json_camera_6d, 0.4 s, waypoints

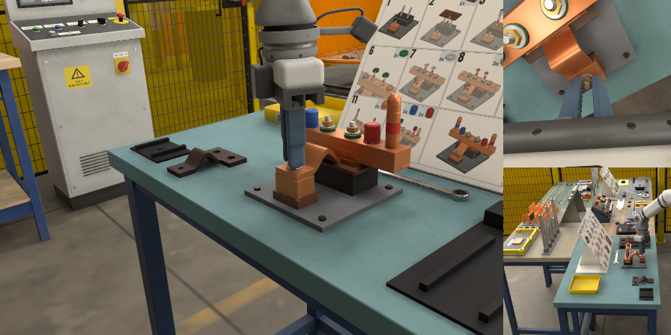R 53 -17 577, 7 93 36, 18 35 -92, 12. Base. Camera 1120, -6 -93 -36
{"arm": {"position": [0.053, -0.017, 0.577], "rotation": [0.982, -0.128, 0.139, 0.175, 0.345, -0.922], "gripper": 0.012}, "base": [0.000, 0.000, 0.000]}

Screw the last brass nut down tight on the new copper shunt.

{"arm": {"position": [0.052, -0.016, 0.577], "rotation": [0.995, -0.091, 0.045, 0.075, 0.357, -0.931], "gripper": 0.027}, "base": [0.000, 0.000, 0.000]}
